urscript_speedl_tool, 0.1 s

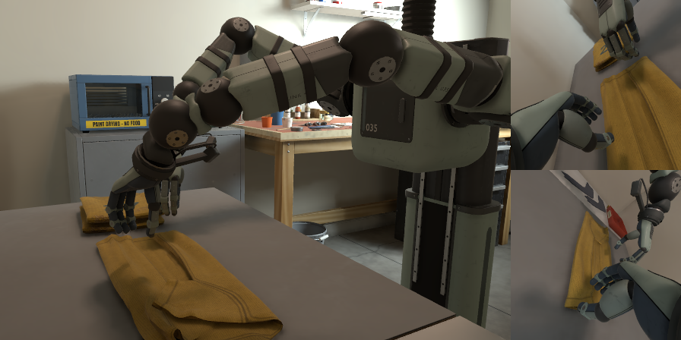R -167 244 856, 1 100 -1, 0 -1 -100, 34, tips 13 16 104, 18 62 105, 3 63 105, -10 63 102. L -189 228 677, 0 100 0, 83 0 -56, 34, tips 13 -16 104, 18 -63 105, 3 -63 105, -10 -63 103. Base. Camera 310, 0 19 98, 100 -1 0

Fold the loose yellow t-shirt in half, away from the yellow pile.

speedl(in_tool([0.030, 0.032, -0.001, 0.00, 0.00, 0.00]), a=5) # right
rq_move(146) # right
set_thumb([0.000, 0.000, 0.000]) # right
set_index([0.000, 0.000, 0.000]) # right
set_middle([0.000, 0.000, 0.000]) # right
set_ring([0.000, 0.000, 0.000]) # right
speedl(in_tool([0.001, -0.004, 0.000, 0.00, 0.00, 0.00]), a=5) # left
rq_move(146) # left
set_thumb([0.000, 0.000, 0.000]) # left
set_index([0.000, 0.000, 0.000]) # left
set_middle([0.000, 0.000, 0.000]) # left
set_ring([0.000, 0.000, 0.000]) # left
set_base([0.010, -0.040, 0.00])
